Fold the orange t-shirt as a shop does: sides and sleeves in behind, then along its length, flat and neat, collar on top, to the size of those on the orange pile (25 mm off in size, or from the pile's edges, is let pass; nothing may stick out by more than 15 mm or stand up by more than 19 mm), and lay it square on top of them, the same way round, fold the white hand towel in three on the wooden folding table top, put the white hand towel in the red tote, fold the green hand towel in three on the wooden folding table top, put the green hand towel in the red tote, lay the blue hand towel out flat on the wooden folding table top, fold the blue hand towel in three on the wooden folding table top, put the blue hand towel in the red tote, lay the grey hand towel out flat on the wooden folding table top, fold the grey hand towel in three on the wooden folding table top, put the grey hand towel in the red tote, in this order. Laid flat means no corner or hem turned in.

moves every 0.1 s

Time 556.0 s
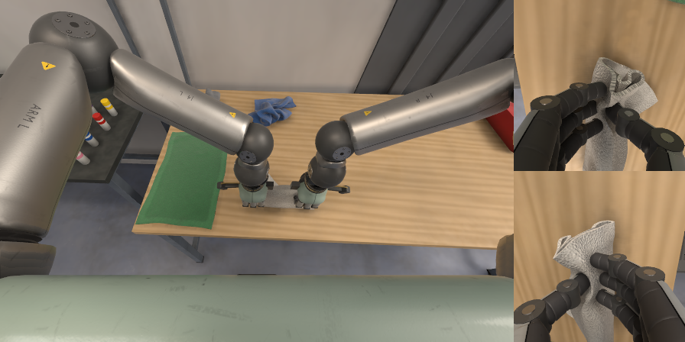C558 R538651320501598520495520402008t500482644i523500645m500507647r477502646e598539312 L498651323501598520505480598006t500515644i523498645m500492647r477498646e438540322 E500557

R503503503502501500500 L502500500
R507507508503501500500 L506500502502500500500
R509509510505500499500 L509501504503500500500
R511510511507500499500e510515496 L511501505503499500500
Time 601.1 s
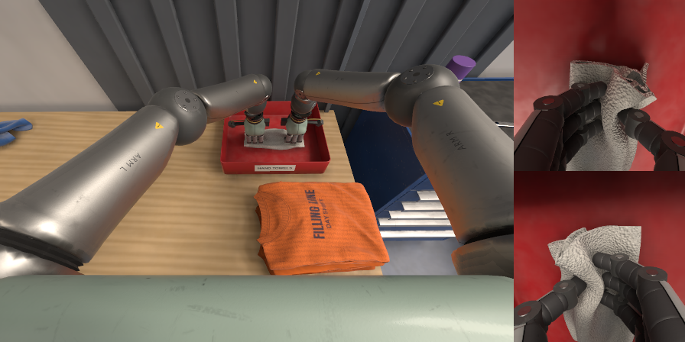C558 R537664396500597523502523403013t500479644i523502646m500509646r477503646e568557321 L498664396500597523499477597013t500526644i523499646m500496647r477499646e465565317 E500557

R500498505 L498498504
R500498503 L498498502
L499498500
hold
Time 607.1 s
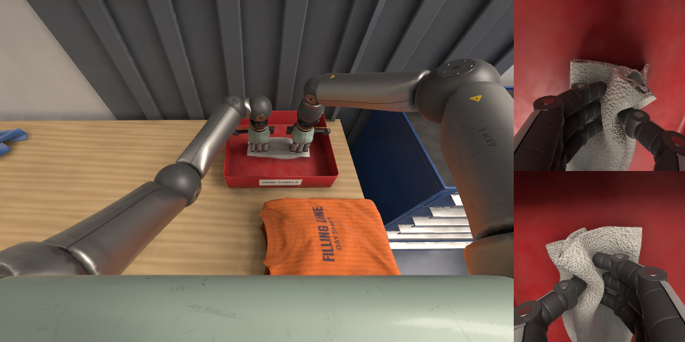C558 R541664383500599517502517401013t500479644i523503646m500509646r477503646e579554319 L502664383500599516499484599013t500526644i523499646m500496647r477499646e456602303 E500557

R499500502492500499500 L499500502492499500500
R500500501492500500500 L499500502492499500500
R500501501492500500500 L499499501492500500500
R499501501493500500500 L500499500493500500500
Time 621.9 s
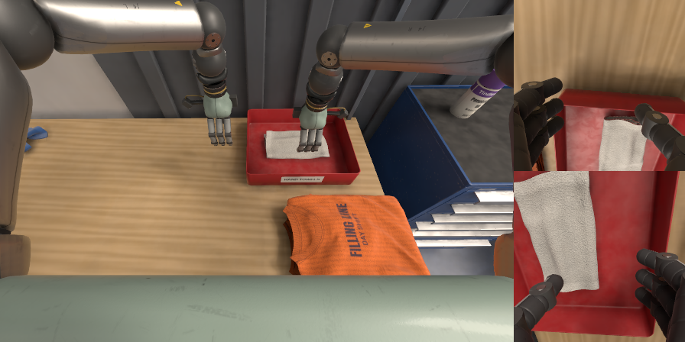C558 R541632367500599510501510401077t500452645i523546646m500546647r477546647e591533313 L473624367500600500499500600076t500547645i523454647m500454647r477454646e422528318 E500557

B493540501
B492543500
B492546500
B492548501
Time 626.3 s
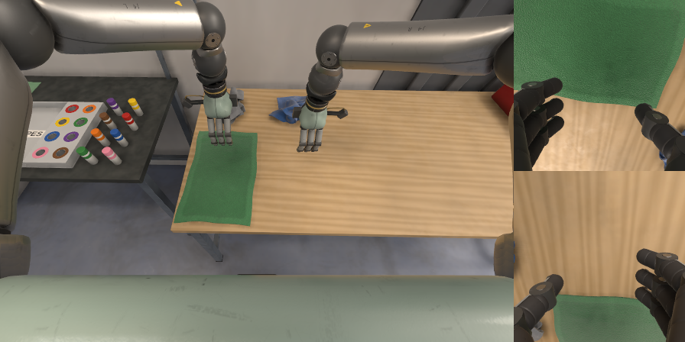C558 R541632367500599510501510401077t500452645i523546646m500546647r477546647e592533313 L473624367500600500499500600076t500547645i523454647m500454647r477454646e423528318 E500557

L500499498 B494537501
B494535500
B494532500
B495529500
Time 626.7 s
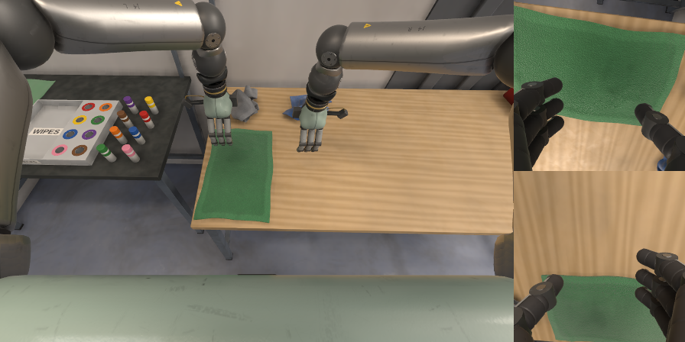C558 R541632367500599510501510401077t500452645i523546646m500546647r477546647e592533313 L473624367501600500499500600076t500547645i523454647m500454647r477454646e423528318 E500557

B495525501
B496523500
B497519500
B498515500
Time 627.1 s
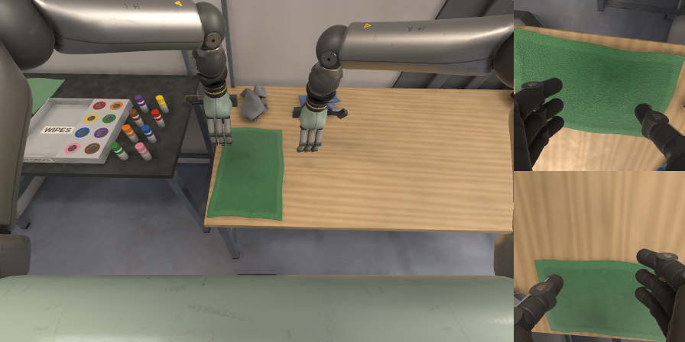C558 R541632367500599510501510401077t500452645i523546646m500546647r477546647e592533314 L474624368501600500499500600076t500547645i523454647m500454647r477454646e423528318 E500557

B498511501
B498508500
B499505500
hold
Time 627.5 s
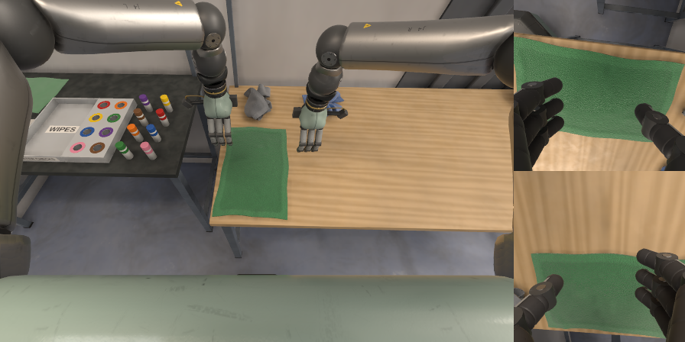C558 R541632367500599510501510401077t500452645i523546646m500546647r477546647e592533313 L474624367501600500499500600076t500547645i523454647m500454647r477454646e423528318 E500557

hold
hold
R496505501t500502500i500497501m500498500r500498500 L502507502t500498500i500502500m500503500r500503500
R491511504499501500500t500505500i500494501m500495500r500494500 L502515505t500494500i500506500m500506500r500506500
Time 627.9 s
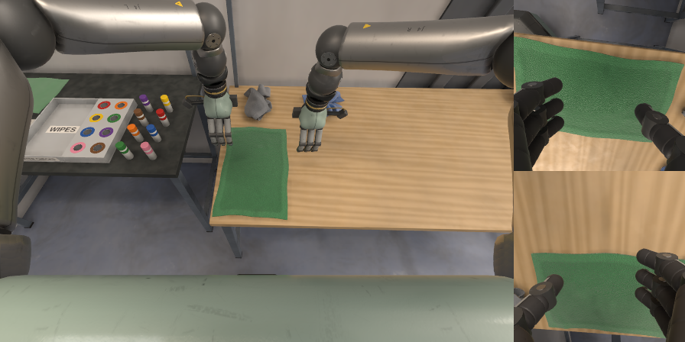C558 R540633367500599510501510401076t500452645i523546646m500546647r477546647e591534314 L474625368500600500499500600075t500547645i523454647m500455647r477454646e423529318 E500557

R488515507498501500500t500509500i500491500m500492500r500491500 L502521508500501500500t500491500i500509500m500509500r500509500
R487517508498501500500t500510500i500489500m500490500r500489500 L503523510t500489500i500511500m500511500r500511500
R486519508498501500500t500511500i500488500m500489500r500489500 L504526511500501500500t500489500i500511500m500511500r500511500
R485520508497501500500t500510500i500495500m500494500r500495500 L505527511501501500500t500498500i500501500m500501500r500501500
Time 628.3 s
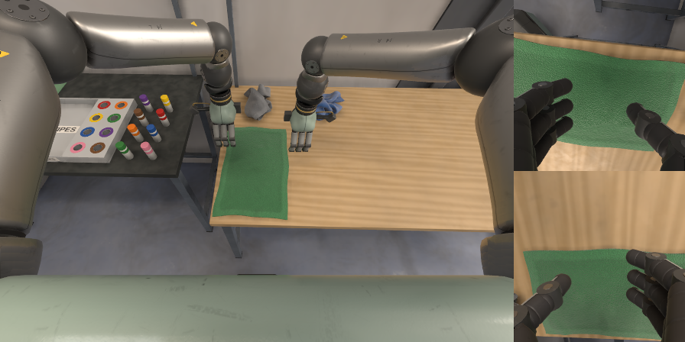C558 R536639370500600507500507400059t500461645i523536647m500537647r477536647e583539318 L475634372500600499500501600056t500538645i523464647m500464647r477464647e429536320 E500557

R485520508497501500500t500505500i500495500m500495500r500495500 L506527511501501500500t500492499i500504500m500504500r500504500
R485520509498501500500t500501500i500499500m500499500r500499500 L504527511501501500500t500498500
R485521509498501500500t500504499i500496499m500496499r500496499 L505527510501502500500t500499500i500501500m500501500r500501500
R486521508498501500500t500502500i500498500m500498500r500498500 L504527510t500493499i500504499m500504499r500504499
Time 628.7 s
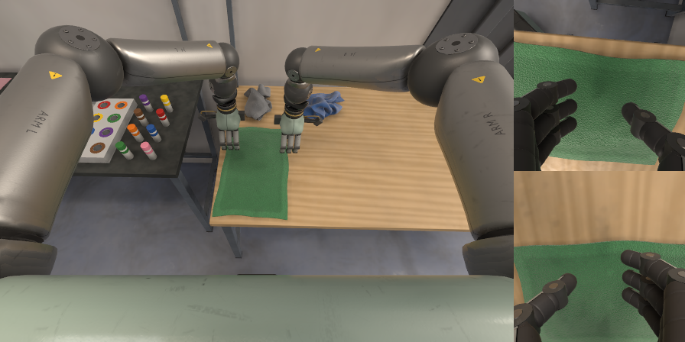C558 R528650375500600502498502400047t500467645i523530647m500532647r477531647e570547321 L477647378500600500502500600047t500533645i523468647m500469647r477469647e437545322 E500557

R488522507t500504500i500498500m500498500r500498500 L504528509500501500500t500499500i500502500m500501500r500501500
R490523506499501501500t500508498i500496499m500495499r500496499 L503529507t500497500i500502500m500502500r500502500
R492524504t500501500i500501500m500499500r500499500 L502527505t500492499i500505500m500504500r500504500
R494525503t500498500i500501500 L501525503t500501500i500501500m500501500r500501500
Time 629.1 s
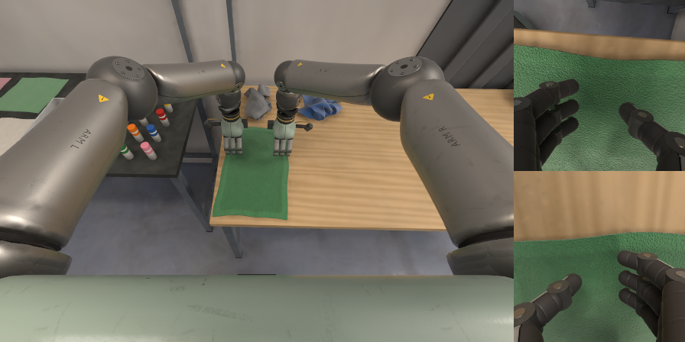C558 R524660378500600500497499400038t500472644i523527646m500528646r477528646e560555321 L479660382500600499503501600040t500529645i523471647m500471646r477471646e446555322 E500557

R497522501 L500522502t500502500
R498518500 L500518501
R499510499 L499510499
hold
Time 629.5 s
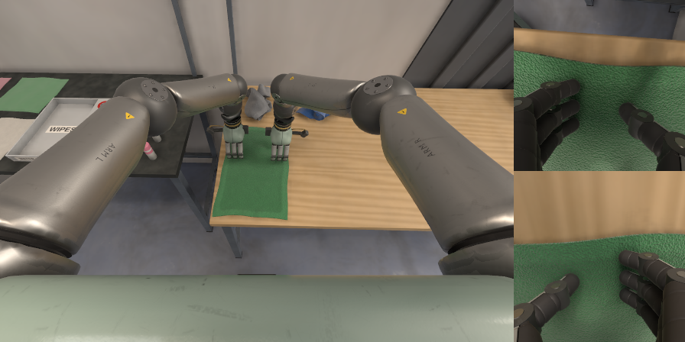C558 R523668379500600500497500400042t500470645i523529646m500529647r477529646e555562320 L479668383500600499503501600041t500530644i523471647m500472646r477471646e451562320 E500557

hold
Li500499500m500499500
L500499498
hold
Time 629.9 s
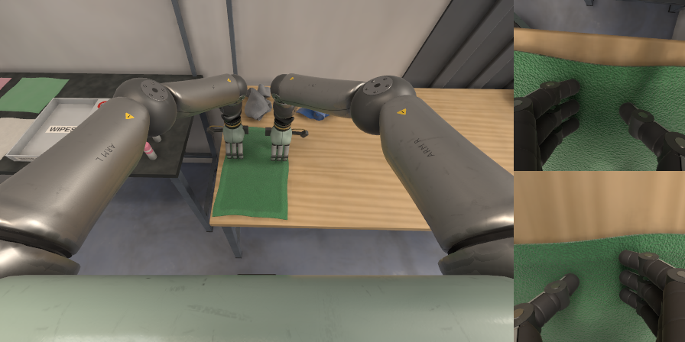C558 R523668380500600500497500400042t500469645i523529646m500529647r477529646e555562321 L479668383500600500503500600042t500530644i523471647m500471646r477471646e451562321 E500557

R501499498
R502499498
hold
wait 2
R500500498 L499500498
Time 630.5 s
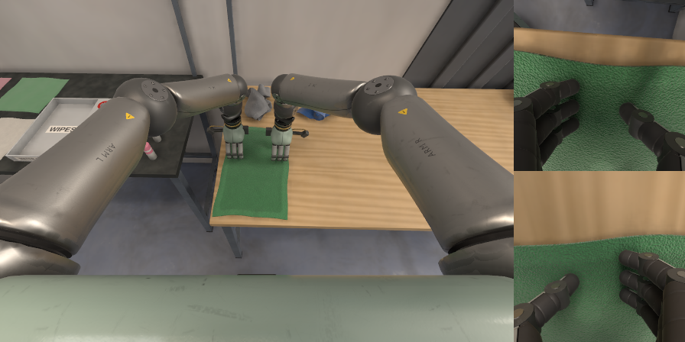C558 R523668380499600500497500400042t500469645i523529646m500529647r477529646e555562321 L479668383500600500503500600042t500530644i523471647m500471646r477471646e451562321 E500557

R500501498
R501502498 L499501497
R501502498
R500502498 L499501498
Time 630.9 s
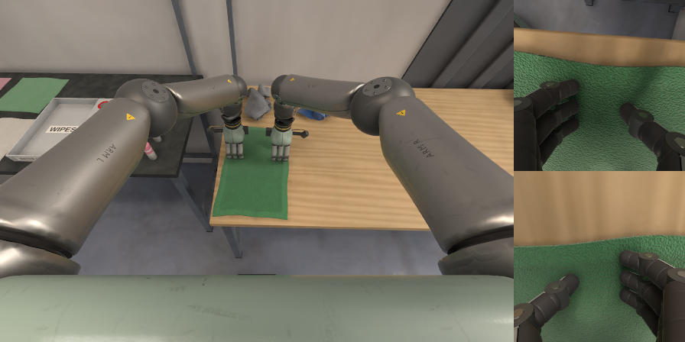C558 R523669380499600500497500400042t500469645i523529646m500529647r477529646e555562321 L479669383500600500503500600042t500530644i523471646m500471646r477471646e452563321 E500557

Rr500501500 L499502498t500501501
hold
Rt500500501i500501501
R501502499 Lm500499501r500499501
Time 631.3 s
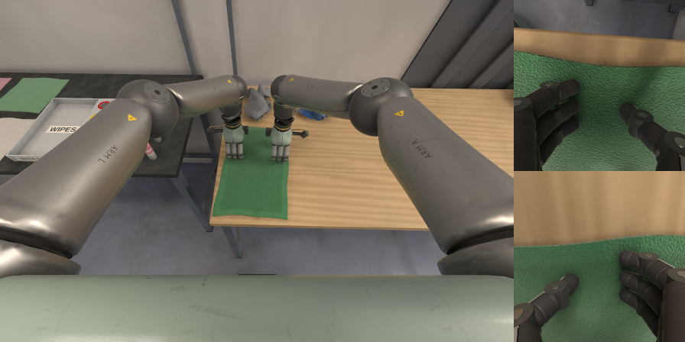C558 R523669380499600500497500400042t500469645i523529646m500529647r477529646e554563321 L479669384500600500503500600042t500530645i523471646m500471646r477471646e452563321 E500557

hold
R501503498
hold
Rr500501501
Lt500502500i500499501
Lr500499500
Rt500504500i500497500m500497500r500497500 Lt500497500i500503500m500504500r500504500
R501502498t500506500i500495500m500495500r500495500 Lt500495500i500505500m500505500r500505500
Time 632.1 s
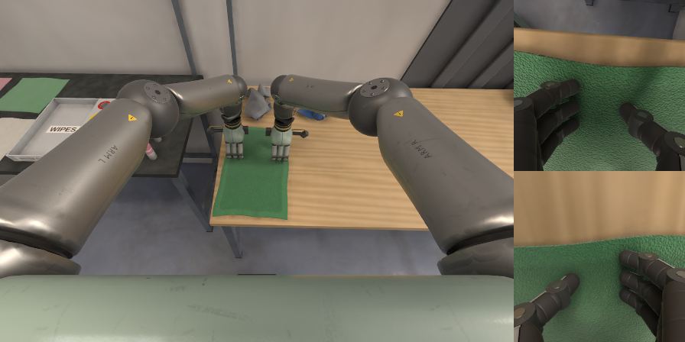C558 R523669380500600500497500400040t500471645i523528647m500528647r477528647e554563321 L479669384500600500503500600040t500530645i523472647m500472647r477472647e452563321 E500557

Rr500494500 Li500505500m500506500r500505500
Rt500506500i500495500m500495500r500495500 Lt500495500i500505500m500505500r500506500
Rt500506500i500495500m500495500r500495500 Lt500495500i500505500m500505500r500506500
Rt500506500i500495500m500495500r500494500 Lt500495500i500505500m500506500r500506500
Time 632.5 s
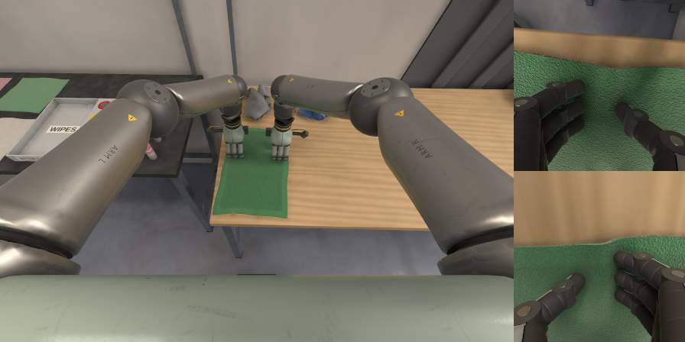C558 R523669380499600500497500400029t500477645i523523646m500523647r477522647e554563321 L479669384500600500503500600029t500525645i523477647m500478647r477478647e452563321 E500557

Rt500506500i500495500m500495500 Lt500495500i500505500m500505500r500506500
Rt500506500i500496500m500495500r500494500 Lt500495500i500505500m500505500r500506500
Rt500506500i500496501m500495500r500494500 Lt500495500i500505500m500505500r500506500
Rt500506500i500496501m500495500r500494500 Lt500495500i500505500m500505500r500506500
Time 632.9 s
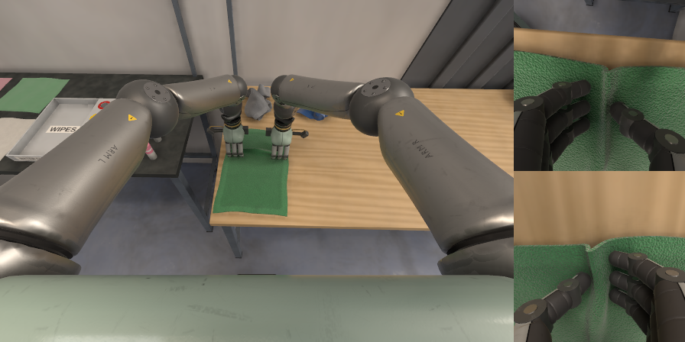C558 R523669380499600500497500400017t500483645i523518647m500517647r477516647e555563321 L479669384500600500503500600019t500520645i523483647m500484647r477484647e452563321 E500557

Rt500506500i500495500m500495500r500494500 Lt500495500i500505500m500505500r500506500
Rt500506500i500494500m500495500r500494500 Lt500495500i500505500m500505500r500506500
Rt500506500i500495500m500495500r500494500 Lt500495500i500505500m500505500r500506499
Rt500506499i500495500m500495500r500494499 Lt500495500i500505500m500506500r500506499
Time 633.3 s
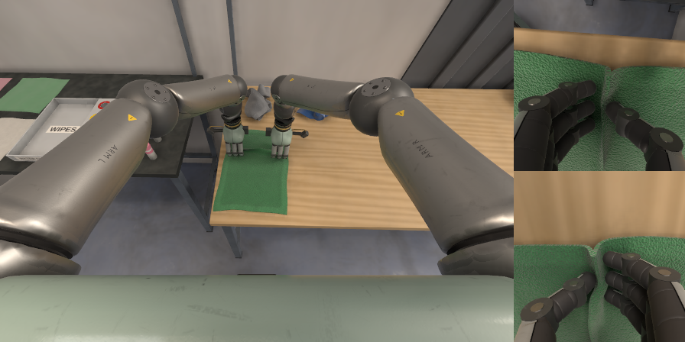C558 R523669380499600500497500400009t500488646i523512647m500513647r477511647e555562321 L479669384500600500503500600010t500516645i523488647m500488647r477490647e452563321 E500557

Rt500507499i500495500m500494500r500493499 Lt500495500i500505500m500506500r500506500
R501502499t500502499i500495500m500493499r500493499 Lt500494500i500505500m500507499r500506500
Ri500495500m500495499r500493499 Lt500499500i500505500m500503499r500506500
Ri500494500m500498499r500492499 Lt500500499i500506500r500506499
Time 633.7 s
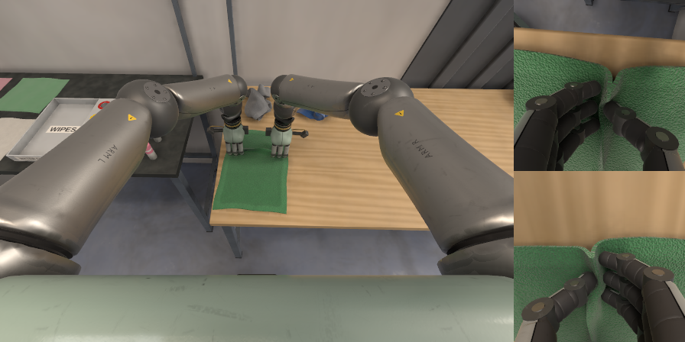C558 R523669380499600500497500400006t500488646i523508647m500511648r477508648e554562321 L479668384500600500503500600006t500514646i523493647m500490648r477495647e452563321 E500557

Ri500494500r500492499 Li500506500
Ri500494499r500497498 L499502498i500506499
Rt500504499i500498499m500497499r500495498 Lt500495499i500502499m500503499
R501502499t500508497i500497498m500495498r500493497 Lt500491497i500503498m500505498r500504498
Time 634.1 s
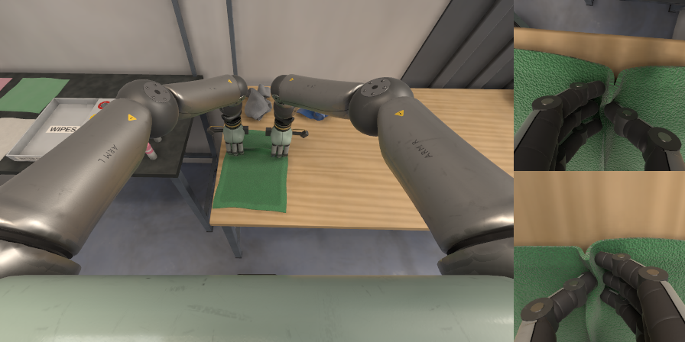C558 R523669380499600500497500400006t500488646i523505647m500511647r477507648e554562321 L479669384500600500503500600005t500514645i523496647m500491647r477498647e452563321 E500557

Rt500512495i500495497m500493497r500491496 L499502498t500487495i500504497m500506497r500506497
Rt500513494i500494497m500492497r500490496 Lm500507497
Rt500511495 Lm500506498
R502502498
L499502497
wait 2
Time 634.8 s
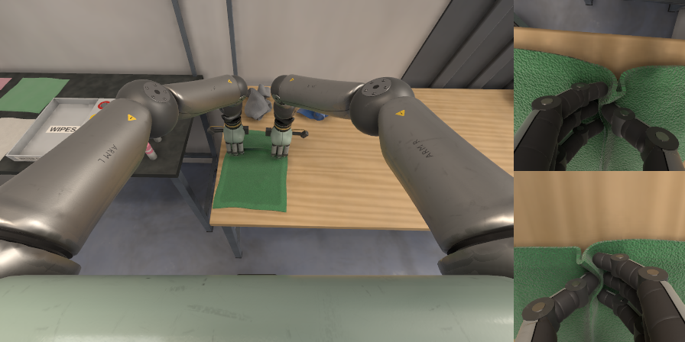C558 R523669380499600500497500400003t500490645i523503645m500511647r477503647e555562321 L479669384500600500503500600002t500511645i523499645m500491646r477499646e452563321 E500557

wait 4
L498503497
hold
R501503499 L499502497
hold
R502502498500500499500
hold
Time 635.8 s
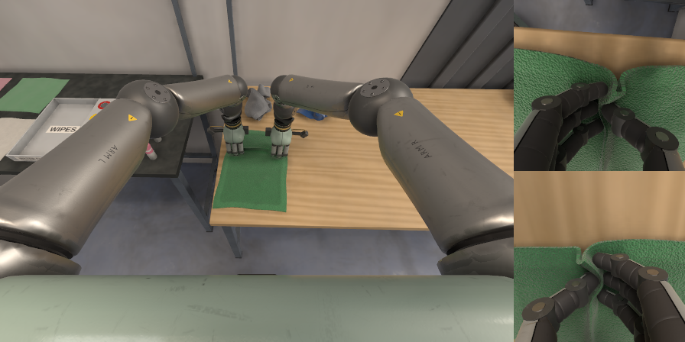C558 R523669380499600500497500400003t500490645i523502645m500511647r477503647e554563321 L479669384500600500503500600002t500511645i523499645m500491646r477499646e452563321 E500557

hold
hold
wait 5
R502495498 L499496497
R501488498 L499488496
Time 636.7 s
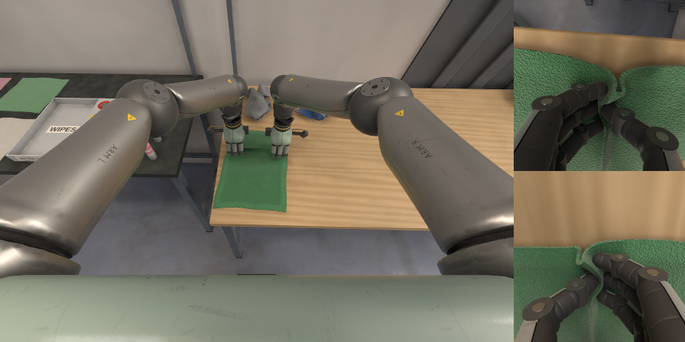C558 R523668380500600500497500400003t500490645i523502645m500511647r477503647e555562321 L480668383500600500503500600002t500511644i523499645m500491647r477500646e452563321 E500557

R501481498i500497499 L499481496
R501476497 L499477496
R501473496 L500474494
R501474495 L500474493
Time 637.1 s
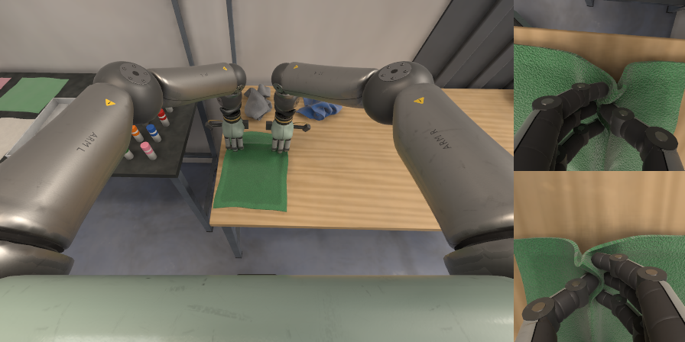C558 R523659379500600500497500400003t500490645i523501645m500511647r477501646e559555321 L480659382500600500503500600002t500510644i523500644m500491647r477500646e446555322 E500557

R502474494 L501474492
R503474493 L502475492i500501500
R504475491 L502475491
R504475491 L503475489
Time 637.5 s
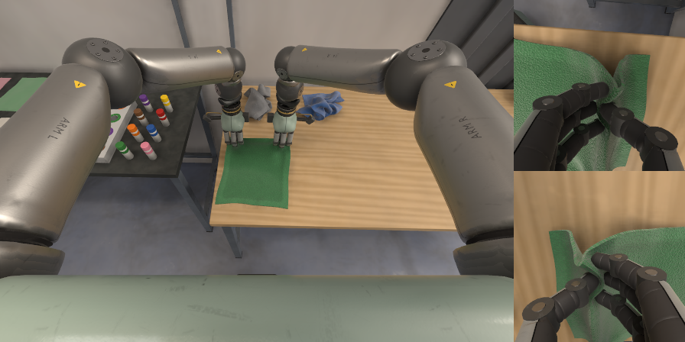C558 R524648377500600500497500400003t500490645i523501645m500511647r477501646e565548321 L480649379500600500503500600002t500510644i523500645m500491647r477500646e441547322 E500557

R504474491 L503474489
R503474491 L503474490
R503475491 L503475490
R503475491 L502475490
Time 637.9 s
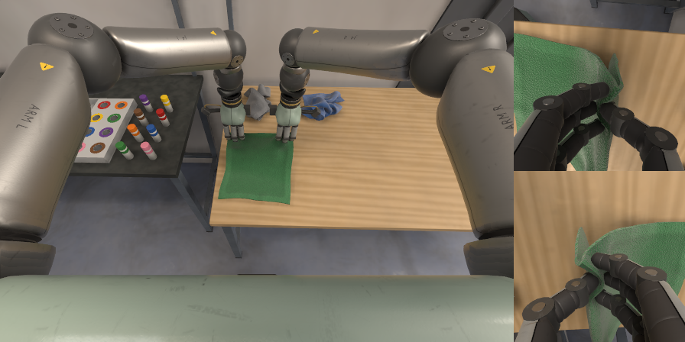C558 R525637374500600500497500400003t500490645i523501645m500511647r477501646e571541320 L482638375500600500503500600002t500510644i523500645m500491647r477501646e437539322 E500557

R504475491e505481497 L503475490
R504474491e503476496 L503475490
R503475491e503480496 L503475489
R503475491e505484496 L503475489e501480496
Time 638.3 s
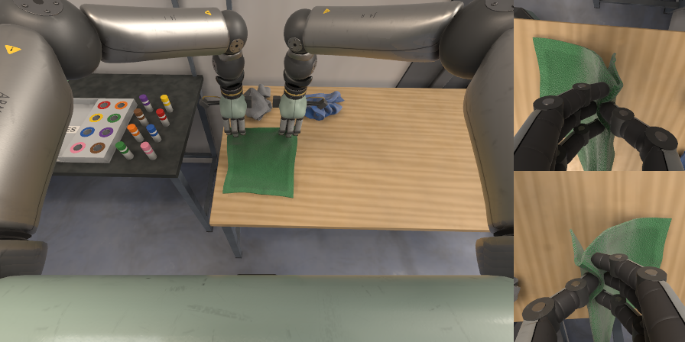C558 R527627370500600500497500400003t500490645i523501645m500511647r477501646e575531318 L483627371500600500503500600002t500510644i523500645m500491647r477501646e434533320 E500557

R504475491e504482495 L503474490e503477495
R505475490e503479493 L504474490e504480496
R505475490e504480493 L504475489
R505475490e504480493 L504476489e503483495
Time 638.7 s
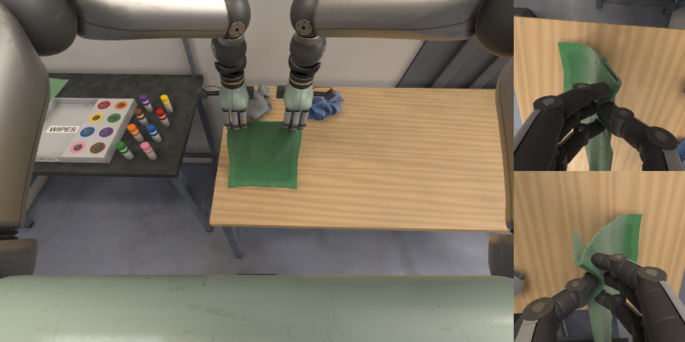C558 R528616366500600500497500400003t500490645i523501645m500511647r477501646e578522315 L485616367500600500503500600002t500510644i523500645m500491647r477501645e433523318 E500557

R505475490e503479491 L505476490e506480494
R505475490e503482492 L505476490
R506477490e504486493 L505477490500500501500
R505479490 L505478491e506485494
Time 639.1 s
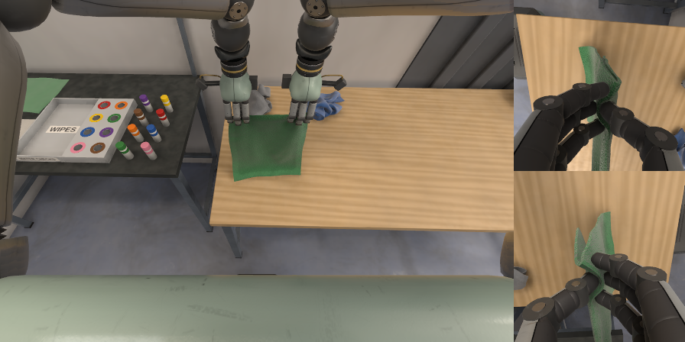C558 R530607363500600500497500400003t500490645i523501645m500511647r477501646e581514311 L487607364500600500503500600002t500510644i523500645m500491647r477501645e434515315 E500557

R504481492e502487493 L504481492e506483492
R503484493e498485492 L503484493e505487494
R502490496e497490495 L501491495e503494497
hold
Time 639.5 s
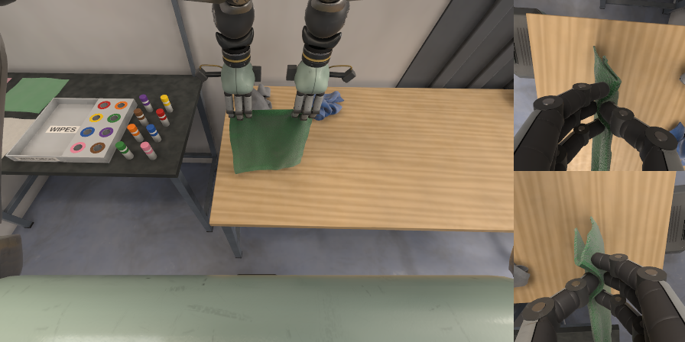C558 R532599360500600500497500400003t500490645i523501645m500511647r477501646e582508308 L489599361499600500503500600002t500510644i523500645m500491647r477501645e435509312 E500557

L499499499
R500500499
hold
hold
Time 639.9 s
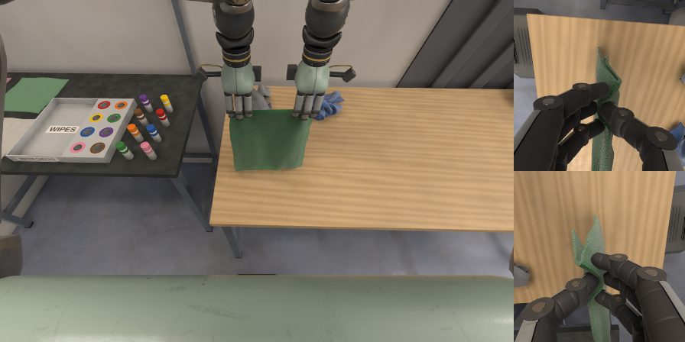C558 R532599360500600500497500400003t500490645i523501645m500511647r477501646e582507307 L489599361499600500503500600002t500510644i523500645m500491647r477501645e435509312 E500557

hold
hold
hold
hold
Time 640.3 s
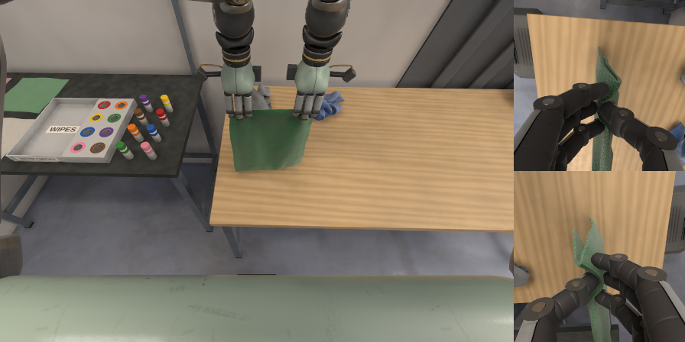C558 R532599360500600500497500400003t500490645i523501645m500511647r477501646e582507308 L489599361499600500503500600002t500510644i523500645m500491647r477501645e435509312 E500557

hold
hold
hold
hold
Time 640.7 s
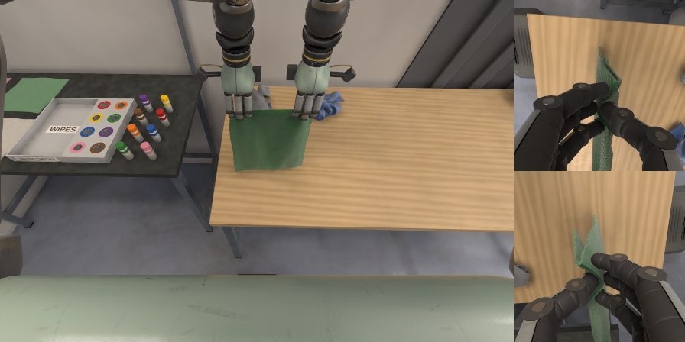C558 R532599360500600500497500400003t500490645i523501645m500511647r477501646e582508307 L489599361499600500503500600002t500510644i523500644m500491647r477501645e435509312 E500557

hold
hold
hold
hold
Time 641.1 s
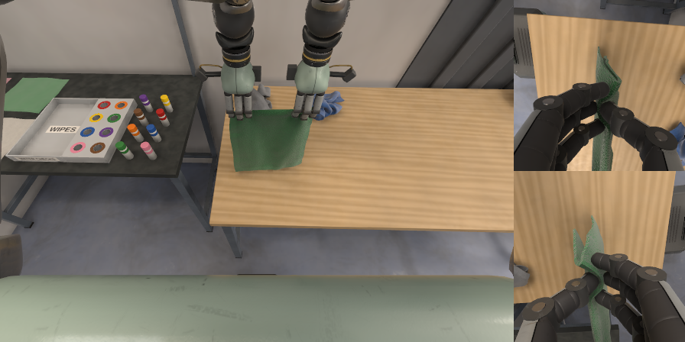C558 R532599360500600500497500400003t500490645i523501645m500511647r477501646e582508307 L489599361499600500503500600002t500510644i523500645m500491647r477501645e435509312 E500557

hold
hold
hold
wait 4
R499502495 L499502496
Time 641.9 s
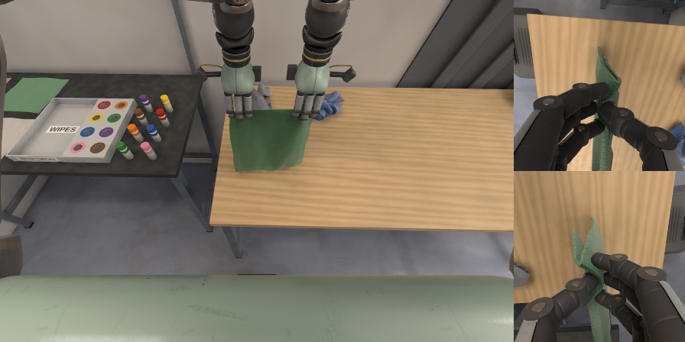C558 R532599360500600500497500400003t500490645i523501645m500511647r477501646e582508307 L489599361499600500503500600002t500510644i523500645m500491647r477501645e435509312 E500557

R499506492 L499505493500500499500
R499510488 L499509489
R499513485 L499512486
R499514483 L499514483
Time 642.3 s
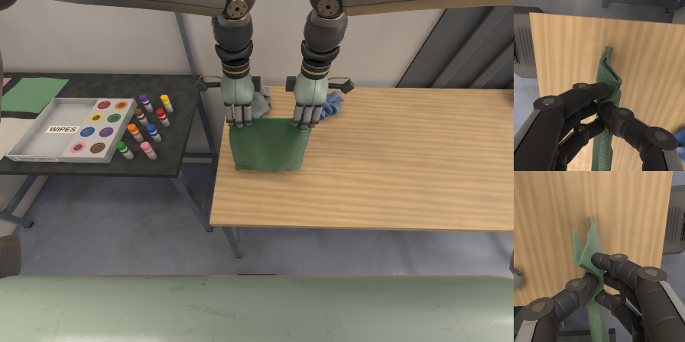C558 R532605355500600500497500400003t500490645i523501645m500511647r477501646e585509308 L489604357500600500503500600002t500510644i523500644m500491647r477501645e432510313 E500557

R499514483 L499515483
R499514483 L499514484
R499514484 L499514484
R500514484 L500514483
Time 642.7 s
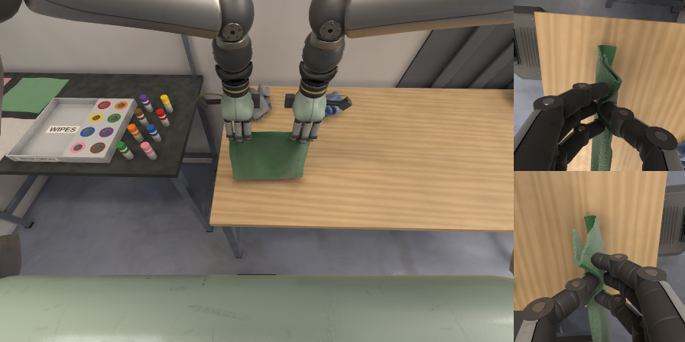C558 R532610349500600500497500400003t500490645i523501645m500511647r477500646e588512308 L489610351500600500503500600002t500510644i523500644m500491647r477501645e428513314 E500557

R500514483 L500514483
R500514483 L499514483m500508497
R499514483 L498515483
R499514484 L499514484
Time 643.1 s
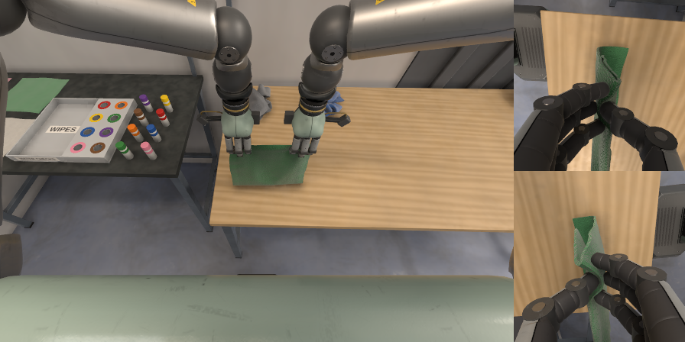C558 R531618342500600500497500400003t500490645i523501645m500511647r477500646e591516309 L489618343500600500503500600001t500510644i523500644m500491647r477501645e426517315 E500557

R499514484e501506502 L499514484
R500514484e501505502 L499514483
R500514483 L499514483
R499514483 L499514484
